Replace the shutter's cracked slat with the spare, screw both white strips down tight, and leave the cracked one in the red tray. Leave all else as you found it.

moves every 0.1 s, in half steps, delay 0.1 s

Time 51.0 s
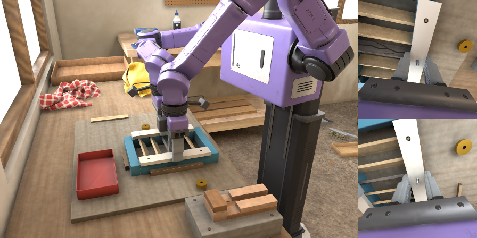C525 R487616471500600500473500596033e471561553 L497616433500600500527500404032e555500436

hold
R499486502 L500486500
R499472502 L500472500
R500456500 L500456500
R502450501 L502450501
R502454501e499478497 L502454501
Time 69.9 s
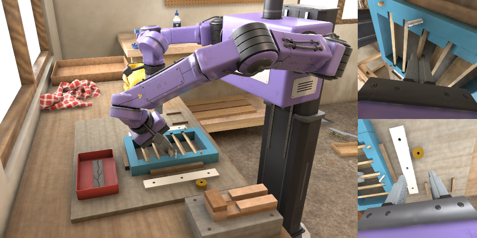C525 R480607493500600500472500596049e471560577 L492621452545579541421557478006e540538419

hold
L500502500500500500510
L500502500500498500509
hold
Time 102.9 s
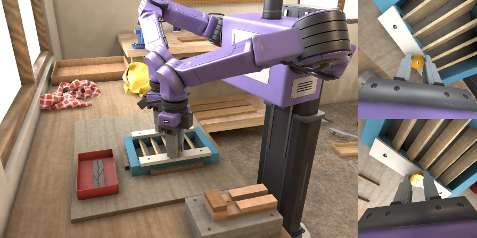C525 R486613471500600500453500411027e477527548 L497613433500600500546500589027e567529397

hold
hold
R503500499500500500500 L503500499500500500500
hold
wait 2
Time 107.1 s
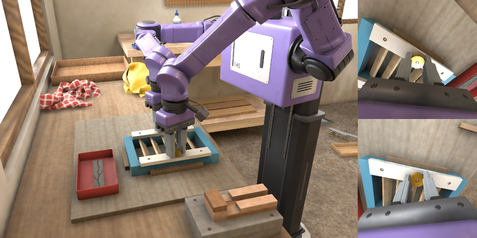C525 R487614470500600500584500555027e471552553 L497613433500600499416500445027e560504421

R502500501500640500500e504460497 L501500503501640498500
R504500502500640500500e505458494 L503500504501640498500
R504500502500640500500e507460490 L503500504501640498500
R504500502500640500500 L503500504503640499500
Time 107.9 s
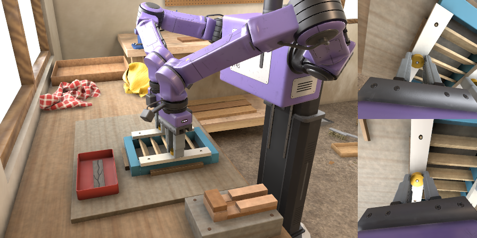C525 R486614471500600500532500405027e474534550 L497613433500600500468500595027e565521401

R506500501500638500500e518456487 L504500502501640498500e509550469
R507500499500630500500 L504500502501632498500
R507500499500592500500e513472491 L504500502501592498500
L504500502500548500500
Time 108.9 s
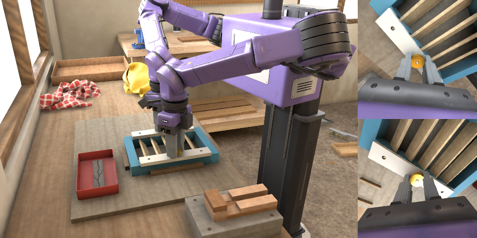C525 R486614471500600500450500413027e477526548 L497613433500600500550500587027e567530396

hold
R505500498500454500510 L504500500500454500510
R505500498500410500500e485534508 L504500500500412500500
R505500498500380500500 L502500501500380500500
R500500500500374500500e482548513 L499500502500372500500e493464523
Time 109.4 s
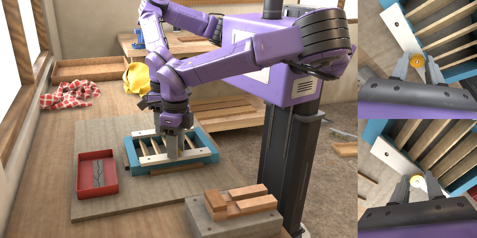C525 R487614471500600500471500404037e476528548 L498614433500600500529500596037e567527397

R499500502500372500500 L497500501500370500500
R500500500501372498500e486548511 L500500500500372500500
R500498500500372500500 L501498498500372500500
R500500500500372500500e488546510 L502500501500372500500
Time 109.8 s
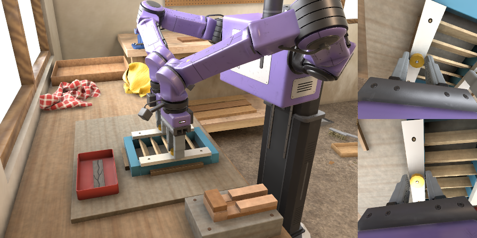C525 R487614471500600500547500412037e474536550 L497614433500600500453500588037e565521402

R500500500500372500500 L500500500500372500500
R500500500500372500500e492544507 L500500500500372500500
R500500500500372500500 L500498500500372500500
R500500500500372500500e495542506 L500498500500372500500
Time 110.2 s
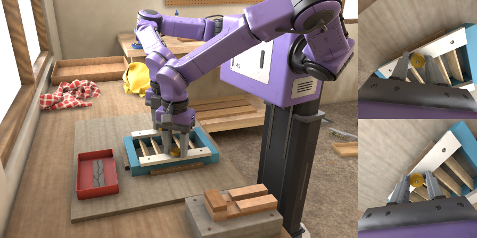C525 R487614471500600500596500471037e472544552 L497614433500600500404500529037e563513409

R500500500500372500500e496540503 L500500500500374500500
R500500500500372500500e497544501 L500500500500374500500
R500500500500372500500 L500500500500372500500
R500500500499372502500e499540502 L500500500500372500500e487472558
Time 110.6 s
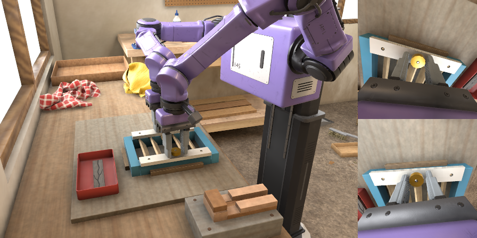C525 R487614471500600500588500547037e471551553 L497614433500600500412500453037e561506419

R500500500499372502500 L500500500500372500500
R500500500500372500500e502542501 L500498500500374500500
R500500500500372500500 L500498500500374500500
R500500500500380500500e504540502 L500498500500380500500
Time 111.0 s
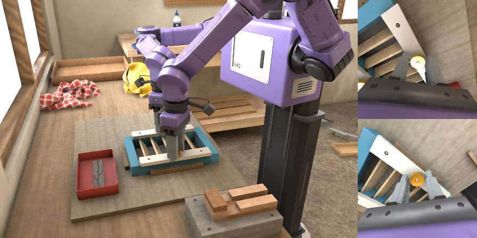C525 R487613471500600500519500598037e471560553 L497614433500600500480500402037e558500432

R500500500499416502500 L500500500500416500500
R500500500500466500483 L500500500500466500483
R502500501500534500500 L501502498500534500500
R502500501500588500500e496472503 L501502498501588498500
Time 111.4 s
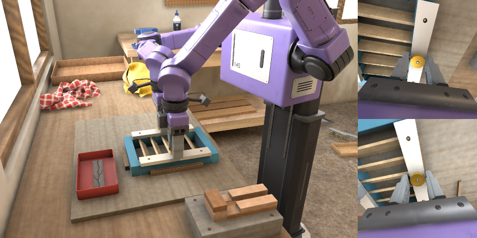C525 R487614471500600500476500597027e471562553 L497613433500600499524500403027e557499437

R503500499500622500500e497464496 L502502501501622498500
R503500499500634500500e497462501 L502502501500634500500
R502500501500636500493e497458496 L502502501500638500500
R502500501500636500500e500462496 L502502501502638501500
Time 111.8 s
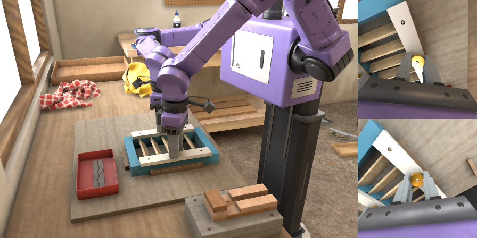C525 R487614471500600500536500593027e471557553 L497613433500600499465499406027e559501429

R502500501500636500500 L502502501500638500500
R502500501500632500500e502460496 L502502501500634500500e515542429
R504500502500612500500 L502502501500614500500
R504500502500590500500e503472499 L502502501501592498500
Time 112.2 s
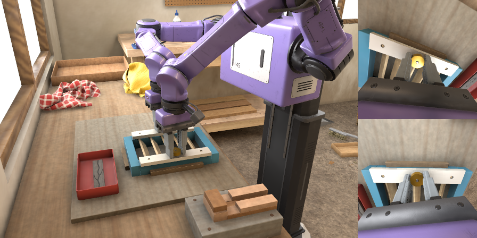C525 R487614470500600500593500537027e471550552 L497613433500600499407499462027e561506417

R504500502500574500500 L502502501501576498500
R504500502500566500500e503484495 L502502501501568498500
R502500501500482500500 L502498501500482500500
hold
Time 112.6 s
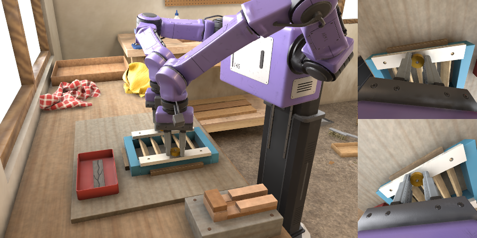C525 R486614471500600500599500488027e472545552 L497614433500600500401500511027e563512410

R502498501500460500500 L502498501499460502500
hold
hold
R502498501500496500521 L500498500500498500521
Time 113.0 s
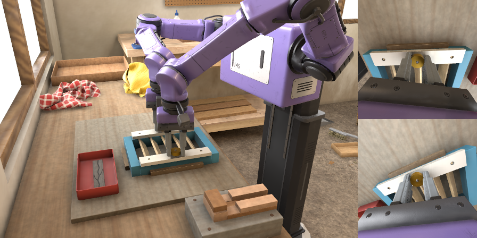C525 R486614470499600500600501504027e471546552 L497614433500600500400500494027e563510413

hold
hold
L500500500
R500490500 L500490500
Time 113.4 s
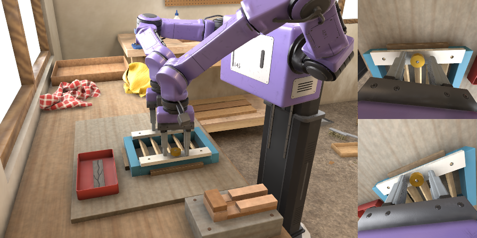C525 R487613471499600500600501505048e471546552 L497613433500600500400500494048e563510413

R500468500 L500468500
R503440508e503472508 L506440496
R504414522e503460526 L514414485
R509402545500500500522e504450545 L529402470500500500522
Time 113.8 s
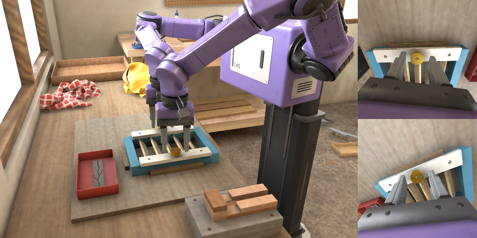C525 R486609471500600500600500506048e472544553 L497609433500600500400500493048e565507413

R512400571e507444571 L546402449
R514414583e510452579 L553416439
R512434575 L550434445
R510458552 L535456462
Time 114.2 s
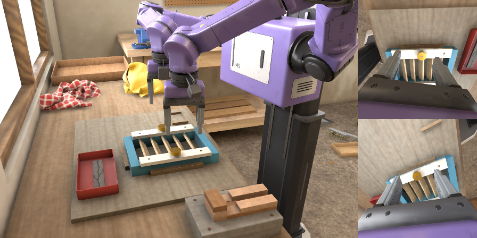C525 R488592481499600499600501506070e472535564 L504592425499600500400499493070e579502410

R504480527
L504494491
hold
hold
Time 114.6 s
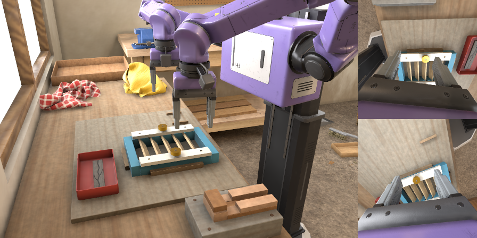C525 R489587488499600500600501506070e473532570 L508586420499600500400499493070e586501408

R500498500
hold
hold
hold
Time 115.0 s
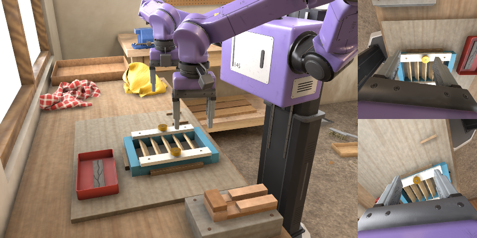C525 R489586488500600500600500506070e473532570 L508586420500600500400500493070e586501408

hold
hold
hold
hold
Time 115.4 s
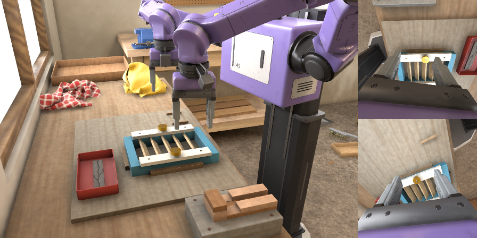C525 R489586488500600500600500506070e473532570 L508586420500600500400500493070e586501408

hold
hold
hold
hold
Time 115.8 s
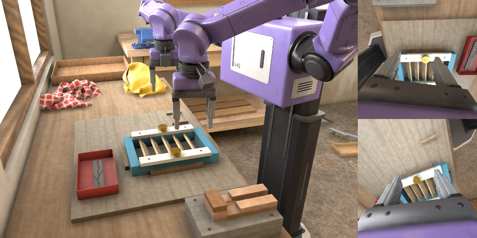C525 R489586488500600500600500506070e473532570 L508586420500600500400500493070e586501408

done
